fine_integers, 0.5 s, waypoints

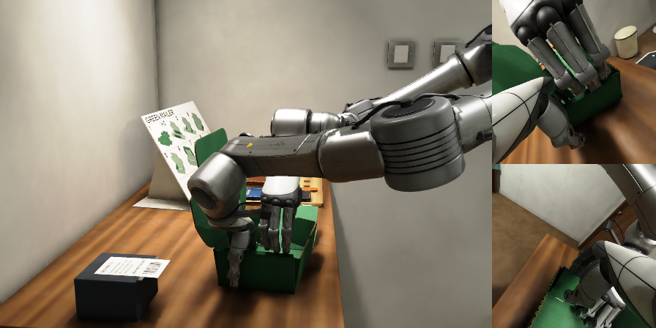R 587 147 94, 1 2 -100, 17 99 3, 38, tips 14 24 134, 24 78 135, 6 78 135, -11 79 131. L 670 162 31, 0 0 -100, 11 99 0, 74, tips 12 -12 134, 25 -101 135, 6 -103 135, -11 -99 131. Base. Camera 538 1118 463, 12 -97 -22, -99 -13 -1
58734,14712,9363,2636,31184,386,3759,1422,2393,13377,2449,7770,13527,627,7775,13541,-1134,7856,13127,66974,16174,3085,1777,31326,38,7437,1224,-1172,13365,2500,-10131,13512,639,-10327,13497,-1144,-9933,13115,0,0,0

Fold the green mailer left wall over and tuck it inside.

58744,14434,8346,2683,31284,4,3996,1436,2379,13379,2442,7586,13534,736,8386,13833,-1137,7852,13130,67064,16214,2975,1766,31339,37,6554,1349,-2043,13372,2501,-10076,13519,638,-10343,13497,-1146,-9802,13125,2,3,2
